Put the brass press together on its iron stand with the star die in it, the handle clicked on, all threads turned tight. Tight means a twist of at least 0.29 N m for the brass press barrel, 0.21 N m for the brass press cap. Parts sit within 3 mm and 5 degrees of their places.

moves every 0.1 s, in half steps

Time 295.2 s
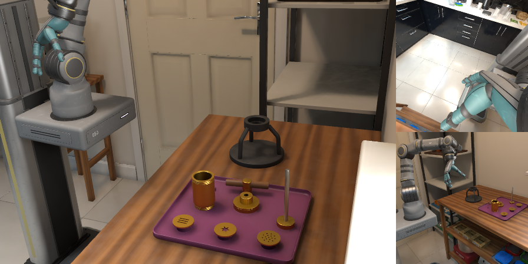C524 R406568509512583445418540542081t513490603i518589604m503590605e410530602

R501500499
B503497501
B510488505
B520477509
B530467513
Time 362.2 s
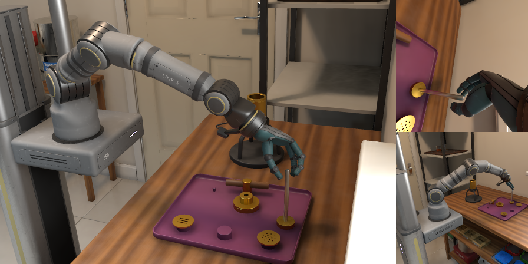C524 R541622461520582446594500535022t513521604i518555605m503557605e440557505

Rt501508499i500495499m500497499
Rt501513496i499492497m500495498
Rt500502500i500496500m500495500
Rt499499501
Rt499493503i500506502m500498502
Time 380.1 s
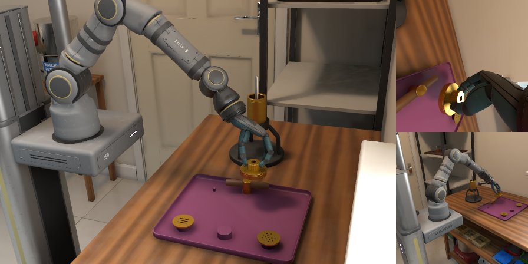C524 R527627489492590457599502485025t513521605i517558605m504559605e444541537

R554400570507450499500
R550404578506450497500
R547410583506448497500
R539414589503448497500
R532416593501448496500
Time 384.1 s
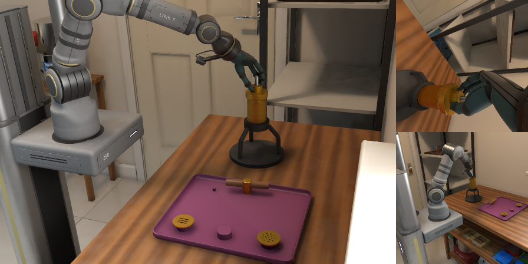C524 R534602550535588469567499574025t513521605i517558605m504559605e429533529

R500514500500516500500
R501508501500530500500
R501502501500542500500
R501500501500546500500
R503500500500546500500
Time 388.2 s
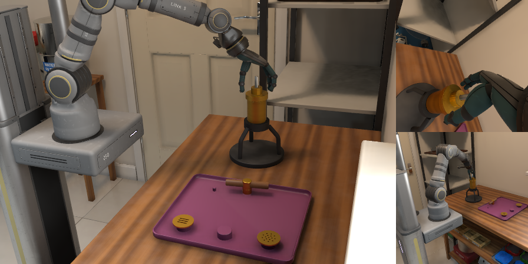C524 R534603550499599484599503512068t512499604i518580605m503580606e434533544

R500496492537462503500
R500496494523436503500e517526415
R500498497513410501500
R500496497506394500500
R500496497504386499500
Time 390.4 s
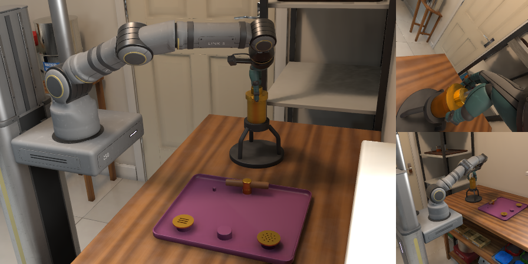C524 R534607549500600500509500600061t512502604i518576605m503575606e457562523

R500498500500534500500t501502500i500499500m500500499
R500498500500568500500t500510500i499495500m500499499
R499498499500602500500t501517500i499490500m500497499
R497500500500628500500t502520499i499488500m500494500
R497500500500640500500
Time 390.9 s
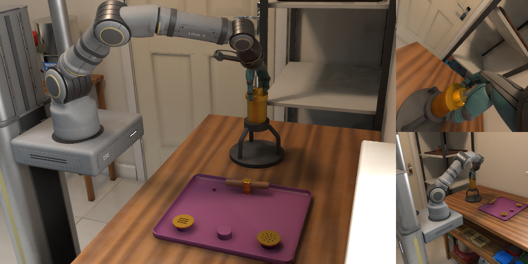C524 R534607549499600499563501578057t511504604i518574605m503574605e446548521

R499502499500644500500t503520499i500488500m500494500
R499502499499644499500
R499500499500638497500t504519499
R499498499500632497500
R500498500500632497500
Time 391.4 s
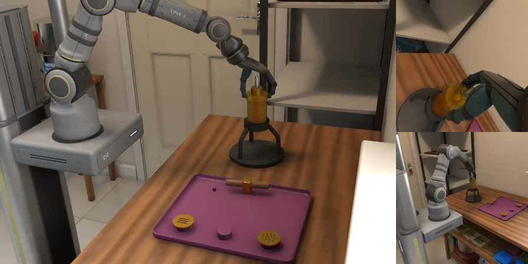C524 R534608549498600500600502491057t511506605i518575605m503575605e435534542

R501498499500636497500
R501498499497642497500
R501498499496644499500
R501498499494646500500
R501498499494644500500
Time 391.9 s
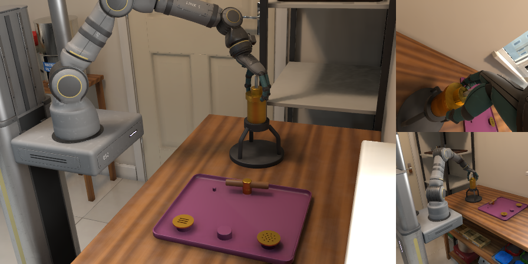C524 R534608549499600502547502412057t512504605i518574606m503574605e442539558

R501498499494632500500
R500498500497614500500
R500498500497580500500
R499498501499544501500
Rt505520498i499489499
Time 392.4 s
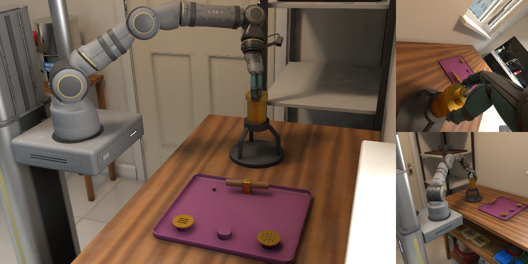C524 R535608549500600500487500401057t511504605i518574606m503574606e457557564

hold
R499498499
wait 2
Rt502512500i499492500m500496499
R500498497500498500500t500503500i500498500m500499500
R500498497500490500500t500499500i500501500m500501500
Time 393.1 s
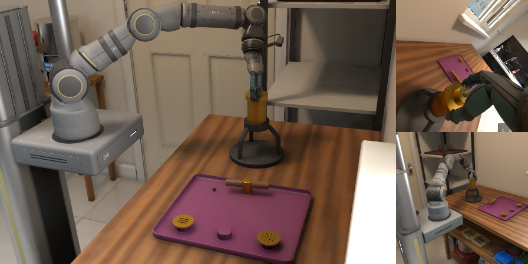C524 R535608549500600500485500401057t513504604i518575605m503574605e458558564

R500498500500476500500t500499500i500502500m500502500
R500498500500442500500t500499500i500502500m500503500
R499498499500406500500t500498500i500503500m500503500
R497498500500378500500t500495500i500504500m500505500
R496498499500366500500i500502500m501503500
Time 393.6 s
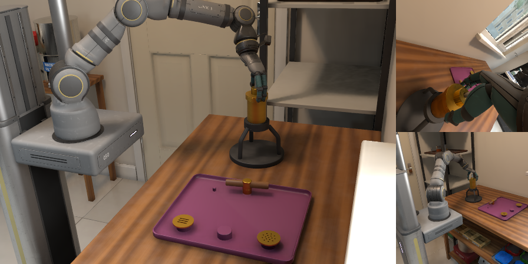C524 R535607549499600500530500404066t513500604i518579605m503578606e448545562

R496500501501362499500t500498500i500501500
R496500501501362499500
R496500501501364499500t500501500
R497498500501368499500
R500498497501372499500
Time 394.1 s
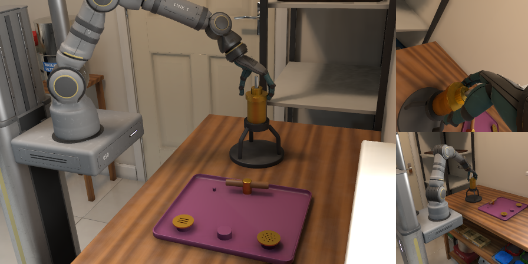C524 R534608550498600500592502461069t513498604i518580605m504580606e435534550

R501498496500374497500
R503496494503372497500e518532380
R503494497503368497500
R504492496506364497500
R503490497507362499500
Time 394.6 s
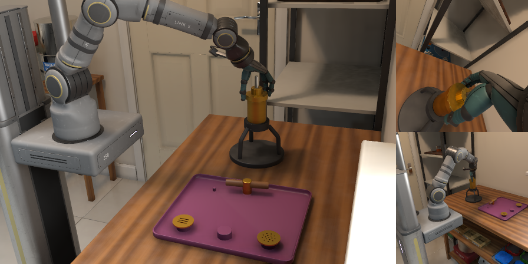C524 R534608550499600497582503557069t513499604i518580605m504580606e439540528

R501492496507360499500
R500496494506360500500
R499500493504388501500
R497504494501432501500
R496502496501470501500
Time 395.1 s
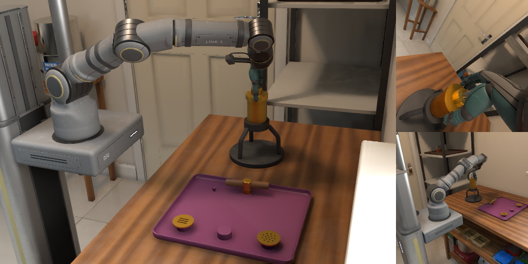C524 R534607549500600500511500599069t513499604i518580605m504580606e456561523

R497500497
hold
hold
hold
Rt500504500i500496500m500497500
R499500499500502500500t500506500i500495500m500495500
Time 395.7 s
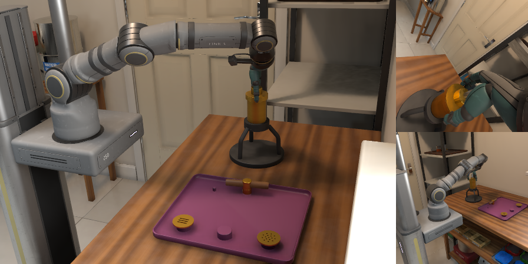C524 R534607549500600500507500600068t513499604i518579605m504580606e457562524

Rt500506500i500495500
R499498499500506500500t500506500i500494500m500495500
R500498500500516500500t500501500i500499500m500495500
R500498500500534500500t500507500i500496500m500498499
R500498500500568500500t501515500i500492500m500497499
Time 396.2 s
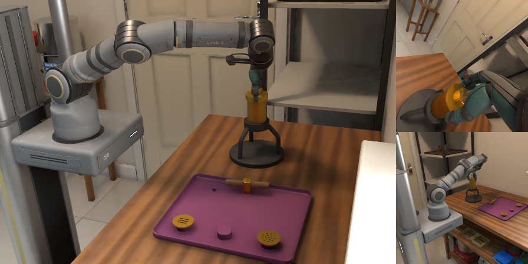C524 R534607549500600500515500599060t512502604i518575605m504575606e455560523

R500498500500604500500t502521499i500488500m500496499
R499500499500628500500
R499500499500640500500t502521499i499488500m500494500
R499502499499642499500
R499502499499640499500
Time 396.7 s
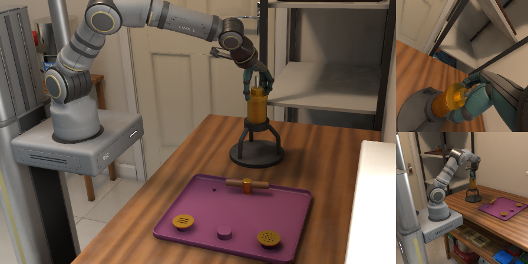C524 R534608549498600499583502555057t511505604i518574605m504575605e439540528

R499500499500634497500i499487500
R501500499500630497500
R501500499500630497500
R501498499499636499500t504518498i499485499m500492499
R503498497497640497500
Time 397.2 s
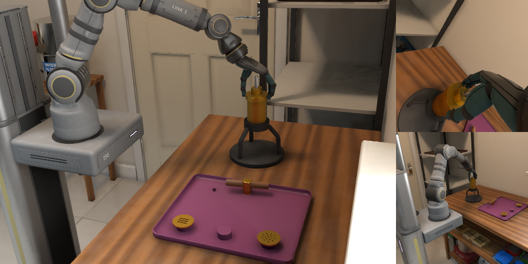C524 R534608549498600502594502466057t512506605i518575605m503576605e436534550

R503498497496644499500
R503498497494646500500
R501498499494646500500t501520499i499487500m500494500
R499498499494634500500
R499498499496614501500
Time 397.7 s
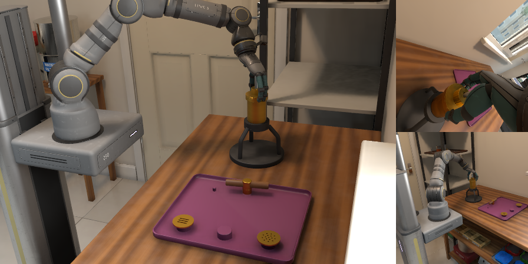C524 R535608549500600501521501402057t513504605i517573605m503574605e450547563

R497498500497582500500
R497500500499548501500
hold
hold
hold
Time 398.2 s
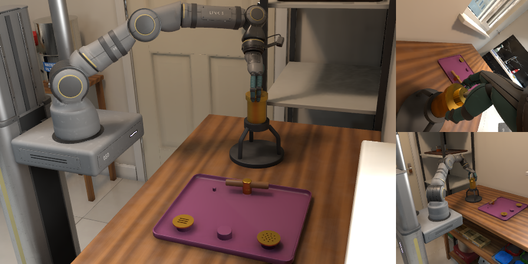C524 R535608549500600500485500401057t513504605i517574605m503574605e458559564

hold
R499498499500498500500t500514499i500491500m501496500
R499498499500496500500t500504500i500497500m500499500
R499498499500488500500t500499500i500501500m500501500
R499500499500476500500t500499500i500501500m500501500
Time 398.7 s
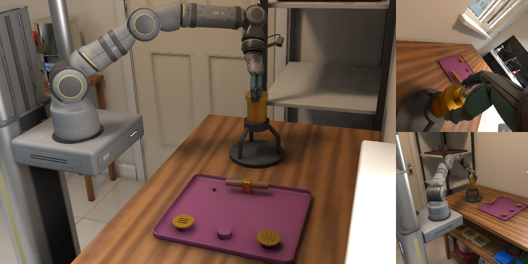C524 R535608549500600500487500401059t514503605i518575605m503575606e458558564

R500498500500442500500t499498500i500502500m500502500
R500498500500406500500t499498500i500502500m500503500
R499498499500378500500t499497500i500503500m500503500
R496500499500366500500m500503500
R496500501500362500500
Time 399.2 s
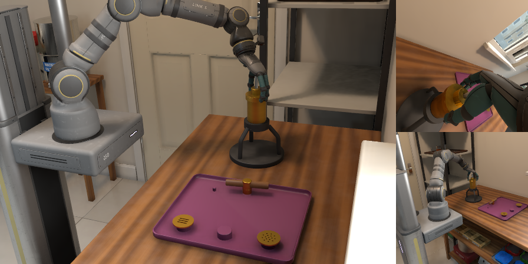C524 R535608549499600500538500408066t513500605i518578605m503578606e445542561

R496500501501362499500
R496500501501364499500
R499498499501368499500
R500498497500372497500
R501498496500374497500
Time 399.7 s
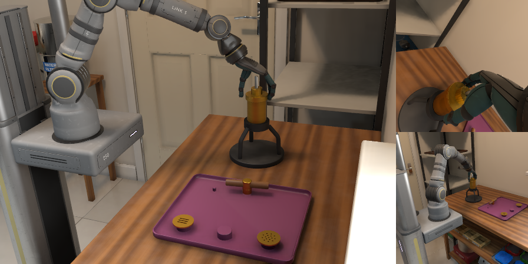C524 R534609550498600500599502487068t513499605i518579605m503580606e435534546

R501496496503372497500e518530380
R503494497504368499500
R504490496507364499500
R503490494507362499500
R501492493507360499500
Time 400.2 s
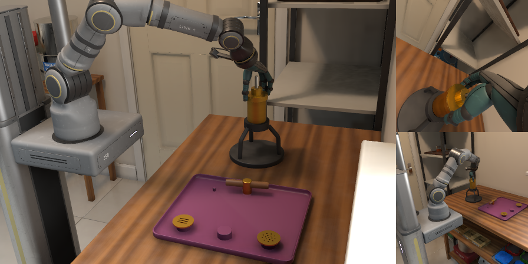C524 R534608550499600497576503565068t513499605i518579605m503580606e442544525

R501496493506360500500
R500500494506388500500
R497504494503432500500
hold
hold
